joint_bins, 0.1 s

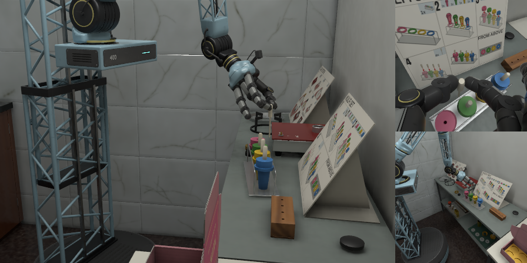R joints -2 42 14 134 34 -51 74, 700 60 238, 76 -19 -62, -21 -98 4, 7, tips 0 -16 175, 30 99 175, 0 15 178, -30 100 174. Torso joints 676. Camera 1111 -1269 527, -43 86 -27, 89 45 0

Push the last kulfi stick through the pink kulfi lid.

124 127 130 133 133 123 130 0 128 128 128 128 128 128 128 128 128 128 128 128 128
